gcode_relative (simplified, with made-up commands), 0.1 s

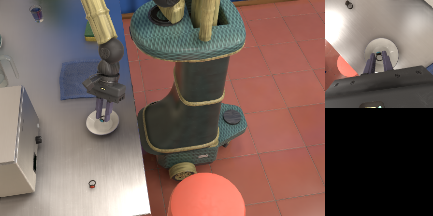R 337 421 961, 26 39 -88, 84 -55 0, 20. Camera 255 1157 1910, -9 -61 -79, -99 16 -1

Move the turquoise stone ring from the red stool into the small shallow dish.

G91 G1 X0.5 Y0.0 Z-0.2 A0.0 B0.0 C0.0 S11.0
